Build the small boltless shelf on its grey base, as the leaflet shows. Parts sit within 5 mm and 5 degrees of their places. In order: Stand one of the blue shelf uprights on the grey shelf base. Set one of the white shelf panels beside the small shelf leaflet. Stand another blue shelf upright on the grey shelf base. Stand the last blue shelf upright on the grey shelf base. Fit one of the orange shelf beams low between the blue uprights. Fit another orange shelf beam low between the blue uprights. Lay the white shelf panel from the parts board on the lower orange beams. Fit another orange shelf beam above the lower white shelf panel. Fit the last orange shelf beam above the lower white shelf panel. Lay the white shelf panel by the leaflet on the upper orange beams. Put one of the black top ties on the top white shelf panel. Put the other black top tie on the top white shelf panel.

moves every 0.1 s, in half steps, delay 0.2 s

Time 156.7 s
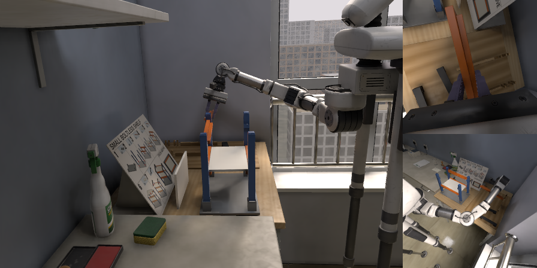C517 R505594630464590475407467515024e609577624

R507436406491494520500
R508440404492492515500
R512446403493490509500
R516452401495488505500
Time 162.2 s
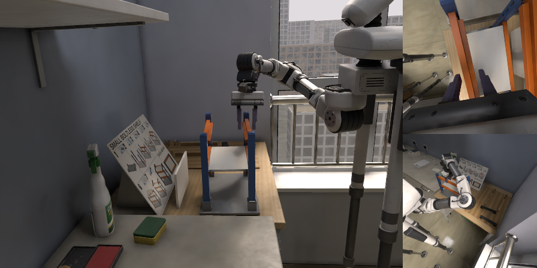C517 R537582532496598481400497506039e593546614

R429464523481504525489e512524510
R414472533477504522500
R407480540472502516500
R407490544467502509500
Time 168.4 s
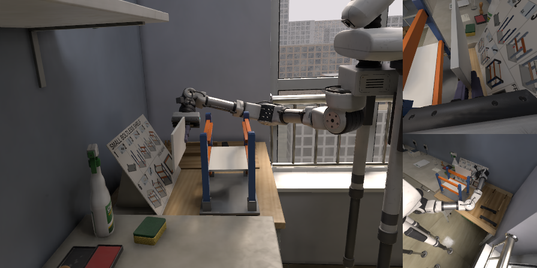C517 R478596556488562423401494511008e572587609

R497424490517502532500
R501430494515500532500
R508434497513496532500
R514438500513492532500
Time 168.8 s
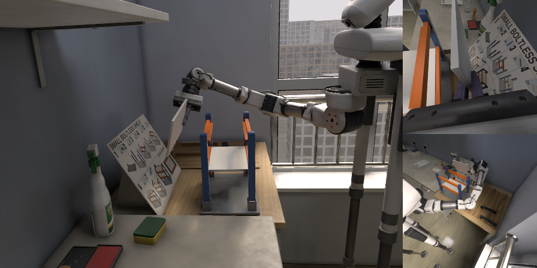C517 R478578554470568433406467509008e575578611

R516440500511490533500
R520444501509488533500
R525448504509488531500
R531448504507488531500
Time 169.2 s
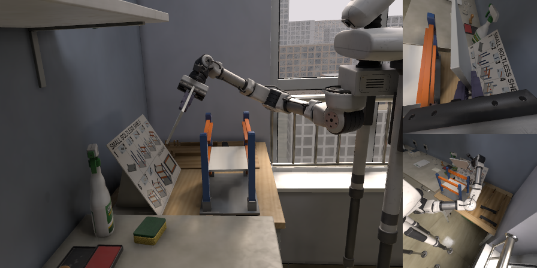C517 R482566554459565436417444497008e580575614

R537448505507486533500
R543450506505486534500
R550454507501488534500
R558460508497490533500
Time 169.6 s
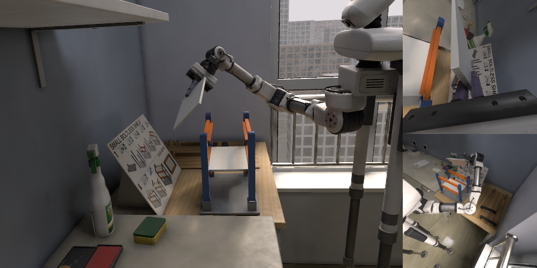C517 R489556555451558435432428487008e586577617

R562468507493492533500
R561482505491492534500
R559498502489492534500
R550516497487494534500
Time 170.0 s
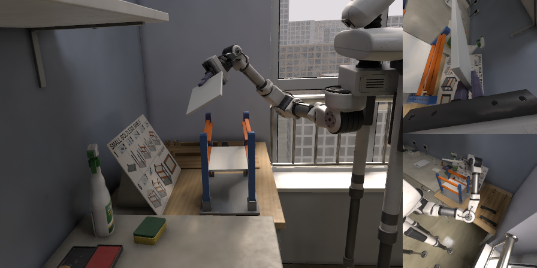C517 R502549556443542429453413486008e596588620

R544530494487496534500
R533542493489496534500
R527552490488496532500e534618457
R521566489488498532500
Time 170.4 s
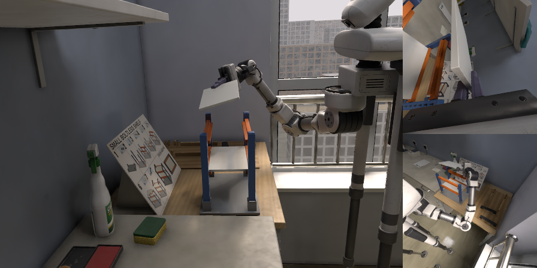C517 R511555555438520424478403493008e605613616

R517574489490498530500
R509576495494498517500
R504574497497500505500
R500560500498500500500
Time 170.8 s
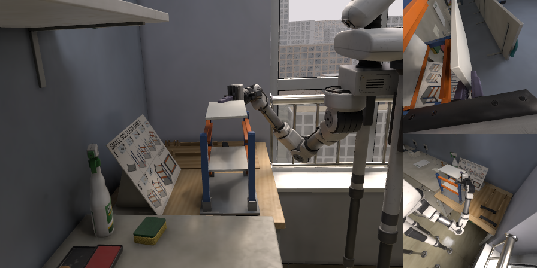C517 R515570553437502423499400499008e612638602

R500540500
R500520500
R500506500
hold
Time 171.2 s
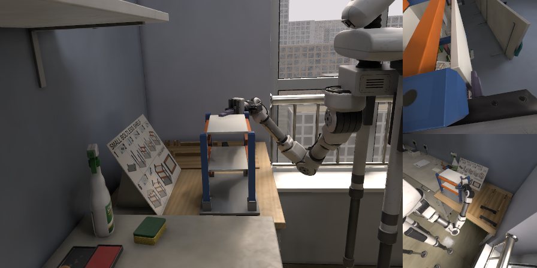C517 R515580553437501422499400499008e614646594

hold
R498502500500500502500
R498504502501502506500
R498506502499502506500
R500506500499500506500
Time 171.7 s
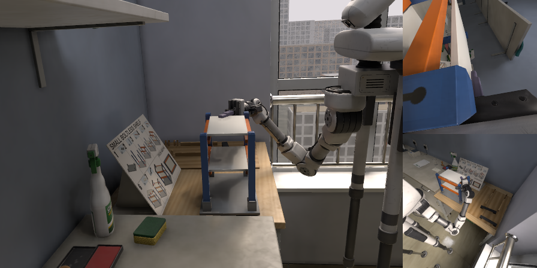C517 R515580553436501423501400498008e614646594

R502506500
R504506499498500500500
R504506499497500496500
R502508500497500494500
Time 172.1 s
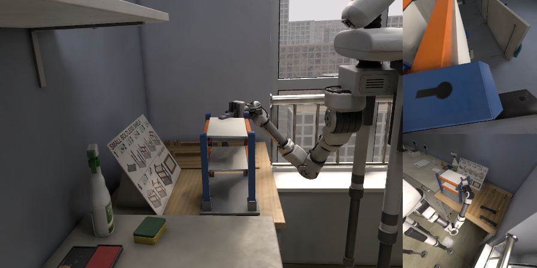C517 R515582553436499423504400498008e615648591

R500510500499500492500
R498510500499500494500
hold
hold
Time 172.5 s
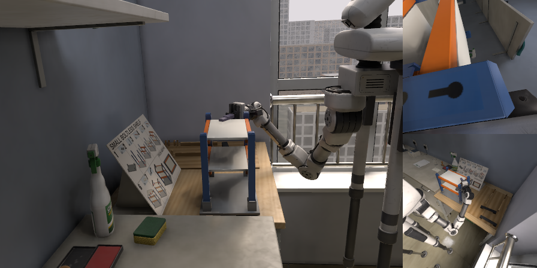C517 R515584553436501423499400499008e615648591

hold
R500502500502500500514
hold
hold
R500500500
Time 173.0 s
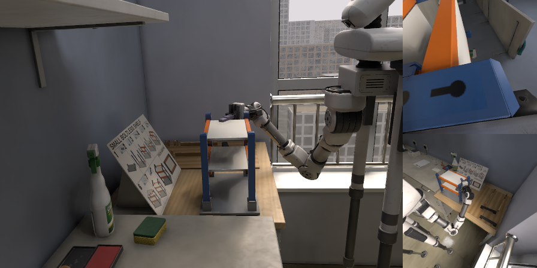C517 R515584553436502423499400499021e615649591

hold
hold
R507500509
R522500525
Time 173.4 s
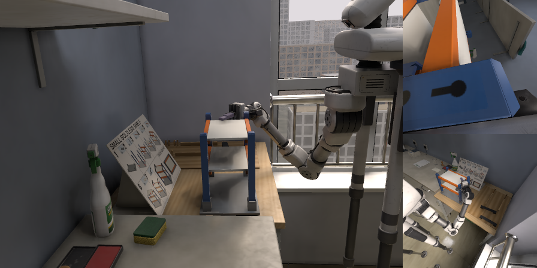C517 R515584553436502423499400498022e615648591

R537500545
R549500560500500498500e537498505
R545500558505502493500
R526500543516506484500
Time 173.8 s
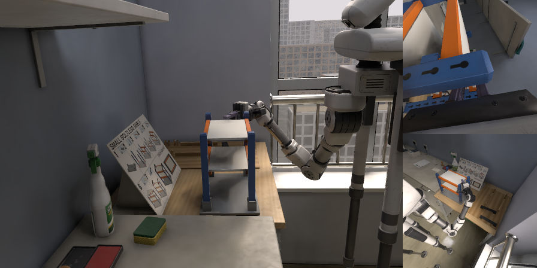C517 R522584562436502423498400499022e621649591

R508500527523510476527
R496500517525512474500
R492500515525512474500
R490500516525514476500
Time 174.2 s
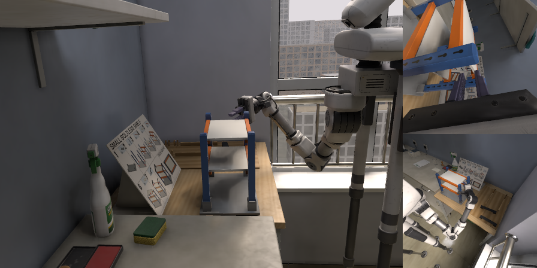C517 R525584569433523429482403485023e625638602

R489502520523518476500
R487502524523520476500
R488502528523522478500
R487502532521524481500
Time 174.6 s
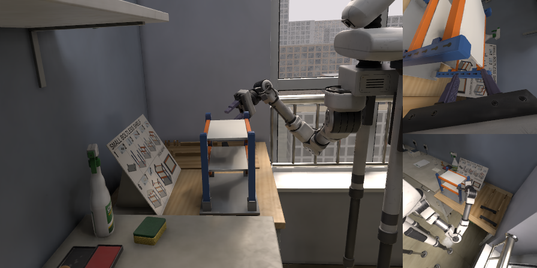C517 R523585574431547445462412471049e626623613

R487504536520524483500
R486508540520526483500
R486512544521526481500
R487514546521526481500
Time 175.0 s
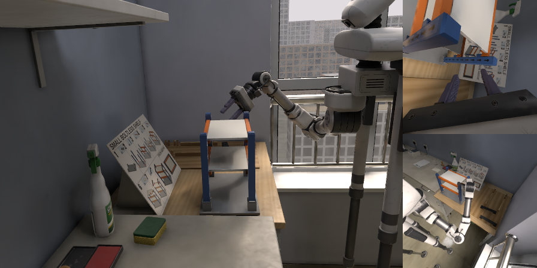C517 R520586583431566469443425467049e626609619

R489516548520528483500
R489520548520528485500
R489522550520526483500
R491526548519526481500
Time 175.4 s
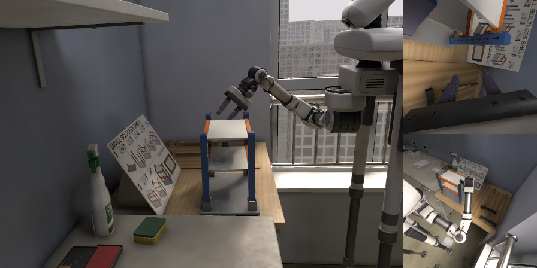C517 R517590594437577494427439470049e625597623

R494530545521524479500
R496532545521524477500
R498534545521522477500
R502536544521520477500
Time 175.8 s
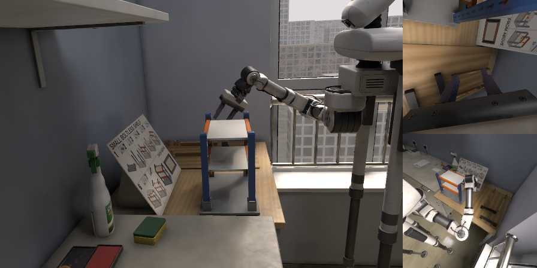C517 R516597604451586517414456476049e622587624

R507540546521520477500
R507546551521520475500
R512552557521518475500e484462498
R517558564523516474500e494454499
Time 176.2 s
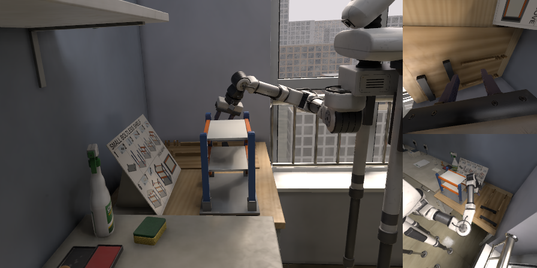C517 R518606615472588537404476484049e617579625

R521564572523516474500
R523568577523514476500
R523570573519510481500
R517562560514506486500
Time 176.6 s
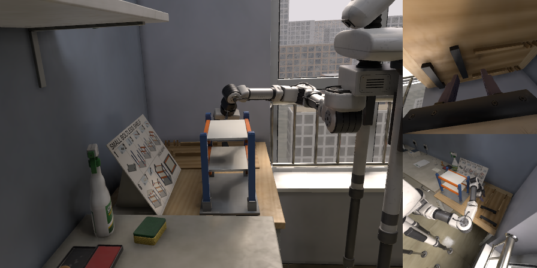C517 R522619629491585552401494492049e615573624

R510552543507504493500
R504540530
R503526518
R501512508
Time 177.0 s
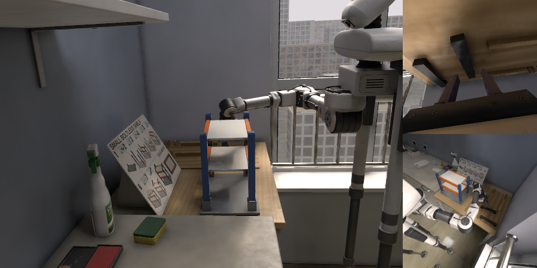C517 R524631640498582558400501495049e615576625

R500502502
hold
hold
R500518512
R502536526
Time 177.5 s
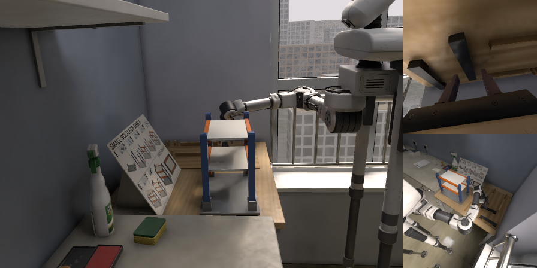C517 R524632641498582558400501495049e615577625

R503546532
R502542530e504530499
R503534522
R502522516
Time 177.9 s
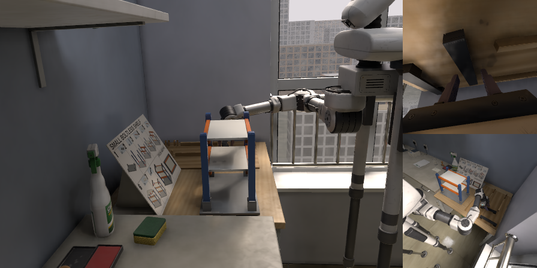C517 R525640646498582558400501495049e616581625

R501510508
hold
hold
R500500500502500500469
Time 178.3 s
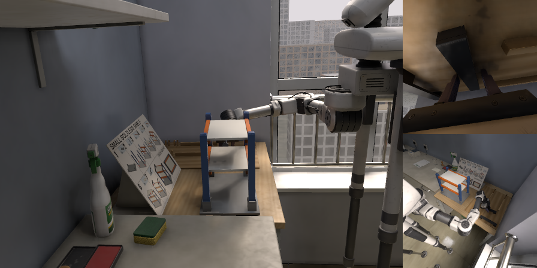C517 R525643649498582558400501495049e617583625

hold
hold
hold
hold
hold
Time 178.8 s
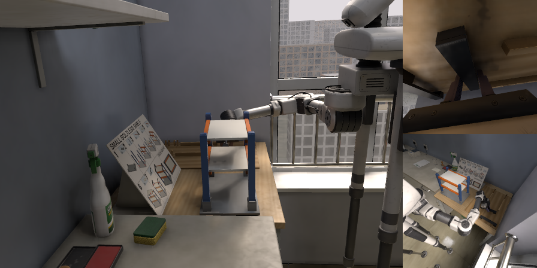C517 R525643649498581558400501495028e617583625

R500496500
R500490500
R500478500
R500464500
R500456500
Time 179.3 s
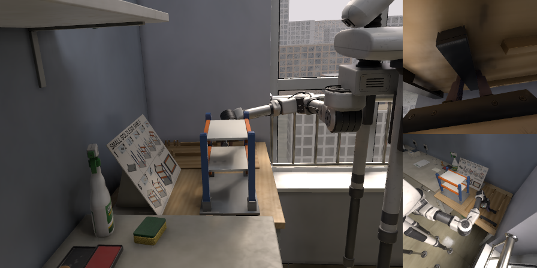C517 R525642649498581558400501495028e617582625

R500456500
R500468500
R500486500
hold
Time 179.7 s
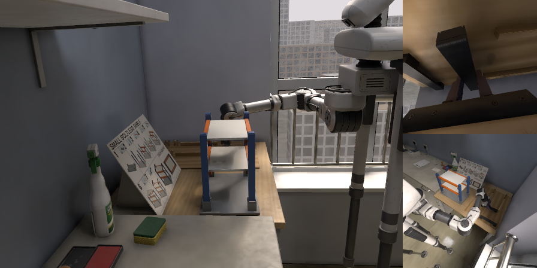C517 R525633649498581558400501495028e617577625

R500500500
hold
R500488500
R500468500
R500448498500494500500
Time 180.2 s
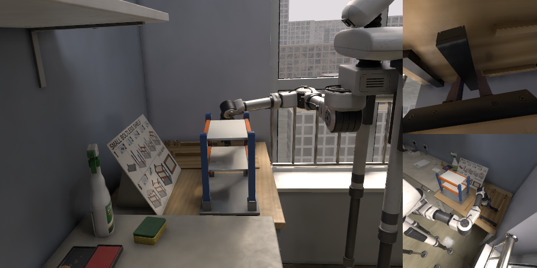C517 R525632649498581558400501495028e617576625

R495434495500482502500e518474499
R493426491503474504500e530474500
R490424485505468503500
R489420479507466503500
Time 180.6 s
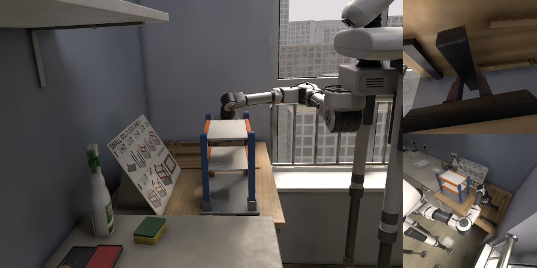C517 R524620648492581558401500486028e621571625

R489420469505464505500
R490416459505464505500
R491416449503466506500
R489422437503466504500e520480495
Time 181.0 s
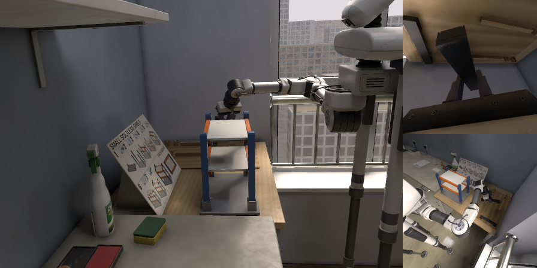C517 R522603642474578557408498461028e628563623

R487430427501464504500
R486438417498464502500
R485446409498464500500
R482456404498464498500
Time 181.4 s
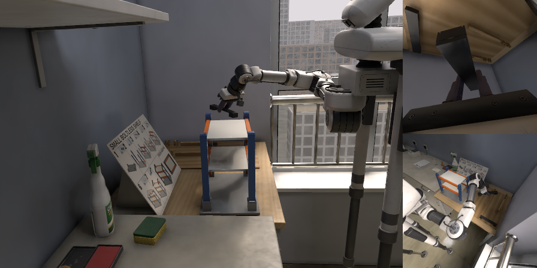C517 R520586628458577548422496438028e631558622

R480462402497464496500
R482466404497466494500
R486470407497466494500e467492499
R495472410499464494500e469496498
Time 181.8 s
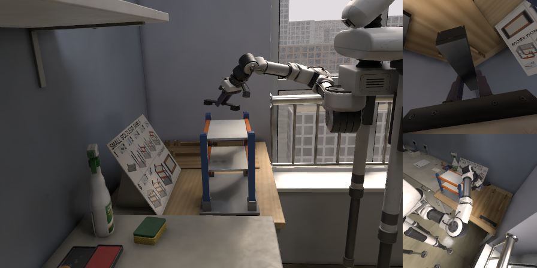C517 R516577607449579534441496419028e626554621

R503474413501464494500
R510474416501464496500
R514474419499464496500
R519476422499466496500
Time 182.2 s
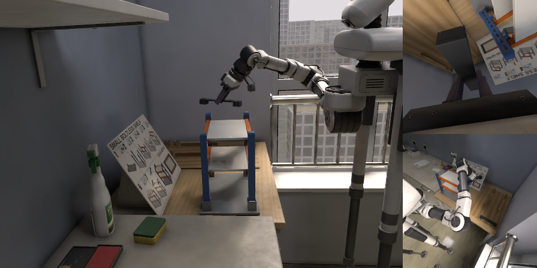C517 R516570585445581518467499406028e621552621

R520482426502466498500
R514496443502474500500
R508514471500486500500
R503528490
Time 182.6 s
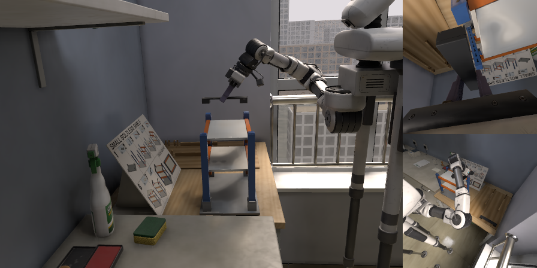C517 R519566570443582505490500400028e617552621

R500534498
R500528500
hold
hold
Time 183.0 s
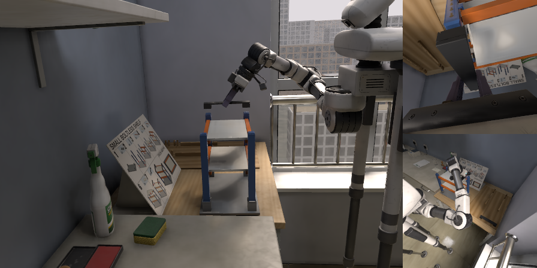C517 R520572568443582504493499400028e618556622

R500500500
hold
R500502500
R500506502502500500500
R500512502
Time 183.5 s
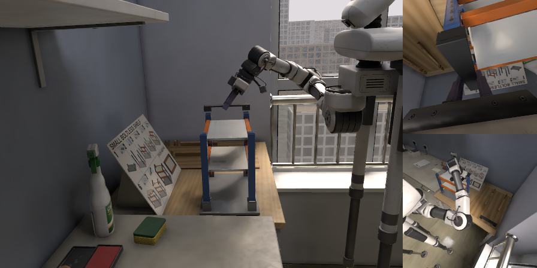C517 R520573568443582504492500400028e618556622

R500514500
R500514500
R500512500
R500514500
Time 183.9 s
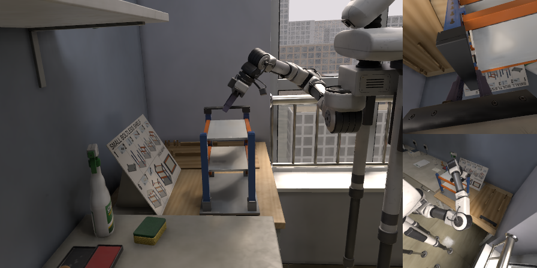C517 R520576568443582505492500400028e618557622

R500514500
R500514500
R500512500
R500508500
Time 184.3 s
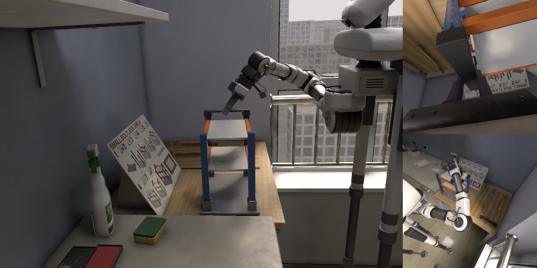C517 R520579568443582505493500400028e619559623

hold
hold
R500504500500500500515
hold
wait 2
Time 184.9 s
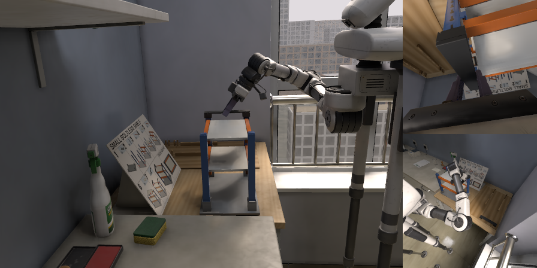C517 R520579568443582505492501400029e619559623

hold
hold
R500496500
R500478500
R502456500
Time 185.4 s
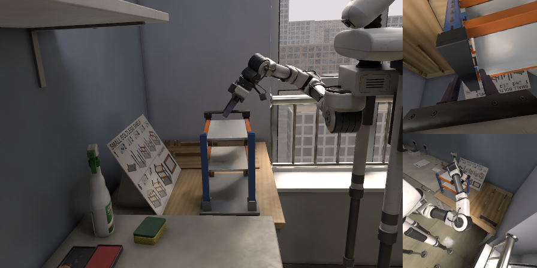C517 R520580568443582505492500400043e619559623

R502442502500504502500
R501440506501512504500
R502454514501522508500
R505470521501530510506
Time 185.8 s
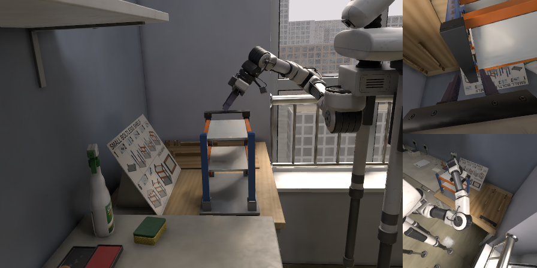C517 R520568569442581507488501401043e618553621

R509486535501534510500
R513500547499536510500
R517514560499536508500
R519522572501536506500
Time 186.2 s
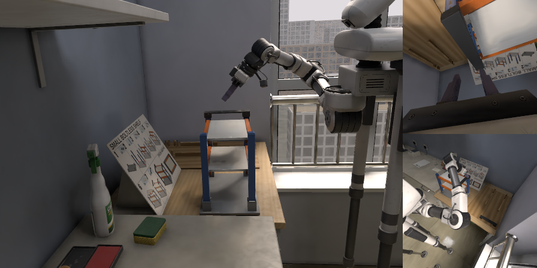C517 R522564575440577521468500405043e623548619

R522532580501536504500
R526542581500536502500
R530550583500536500500
R532556582500536500500
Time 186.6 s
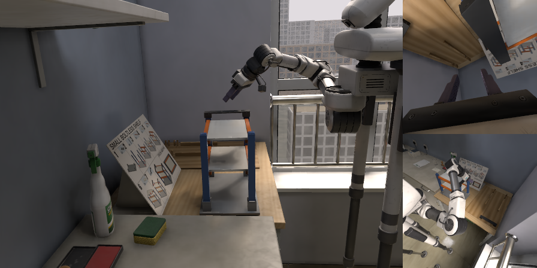C517 R527571593446575538440498420049e632549619

R532562580500536498500
R534566578501536496500
R535568576501536496500e516520502
R537572571501536496500
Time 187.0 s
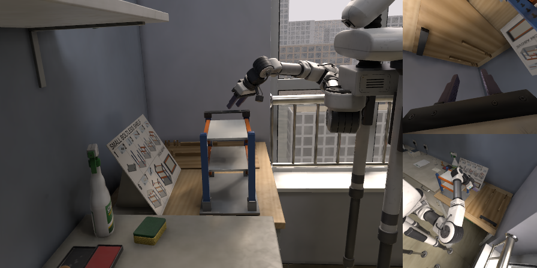C517 R534585611459575552421499439049e640553619

R538574567501536496500
R538572563501536496500
R537572557502536498500
R536570553504536499500
